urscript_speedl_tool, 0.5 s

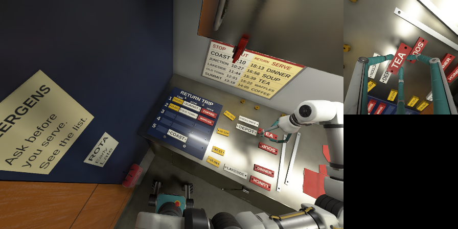R 527 754 250, 0 100 1, -48 1 -88, 40, tips 0 -30 199, 21 13 199, -21 13 199. Base. Camera 820, -1 89 45, 100 1 0

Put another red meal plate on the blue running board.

speedl(in_tool([-0.283, 0.101, 0.000, -0.01, 0.00, -0.04]), a=5)
rq_move(218)
set_thumb([0.000, 0.000, 0.000])
set_index([0.003, 0.000, 0.000])
set_middle([-0.002, -0.002, 0.000])
set_base([0.000, 0.000, 0.000])
